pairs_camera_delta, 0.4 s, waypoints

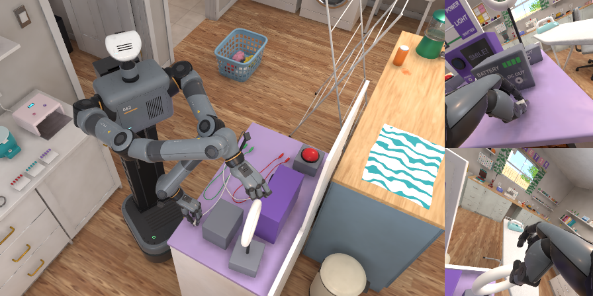R 117 153 1277, 20 71 68, 59 46 -66, 16, tips 17 24 108, 26 69 109, 6 44 75, -13 40 67. L -131 331 1724, 11 82 56, -96 -5 28, 0, tips 22 -44 122, 25 -66 127, 6 -44 75, -13 -41 67. Base. Camera 2421, 1 -63 -78

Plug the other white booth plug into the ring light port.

R: position x=+0 y=+0 z=+0 grip=+1 thumb thumb_x=+0 thumb_y=+0 thumb_z=+0 index index_x=+0 index_y=+0 index_z=+0 middle middle_x=+0 middle_y=+0 middle_z=+0 ring ring_x=+0 ring_y=+0 ring_z=+0 | L: position x=-2 y=-4 z=+4 rotation rx=+0.1 ry=-10.3 rz=-12.7 thumb thumb_x=+2 thumb_y=-9 thumb_z=-4 index index_x=-1 index_y=+13 index_z=-4 middle middle_x=+0 middle_y=+0 middle_z=+0 ring ring_x=+0 ring_y=+0 ring_z=+0 | base forward=+0 left=+0 turn_left=+0.0
